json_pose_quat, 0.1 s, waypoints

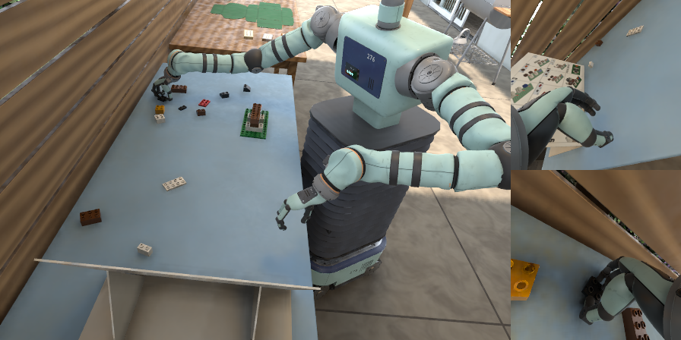R 614 -537 738, 0 6 -100, 56 -83 -5, 19, tips 14 17 91, 14 59 91, 5 37 62. L 510 300 831, 0 0 -100, -99 17 0, 41, tips 12 -12 104, 18 -66 105, 3 -66 106. Base. Camera 885 720 1448, -39 -66 -65, -89 45 9
{"right": {"position": [0.614, -0.537, 0.738], "rotation": [0.031, -0.955, -0.294, -0.008], "gripper": 0.019, "thumb": [0.014, 0.017, 0.091], "index": [0.014, 0.059, 0.091], "middle": [0.005, 0.037, 0.062]}, "left": {"position": [0.510, 0.300, 0.831], "rotation": [0.002, 0.644, -0.765, 0.001], "gripper": 0.041, "thumb": [0.012, -0.012, 0.104], "index": [0.018, -0.066, 0.105], "middle": [0.003, -0.066, 0.106]}, "base": [0.000, 0.000, 0.000]}

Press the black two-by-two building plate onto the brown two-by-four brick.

{"right": {"position": [0.613, -0.536, 0.735], "rotation": [0.033, -0.955, -0.294, -0.006], "gripper": 0.014, "thumb": [0.014, 0.021, 0.090], "index": [0.015, 0.055, 0.090], "middle": [0.005, 0.037, 0.059]}, "left": {"position": [0.511, 0.300, 0.831], "gripper": 0.042, "index": [0.017, -0.066, 0.105]}}
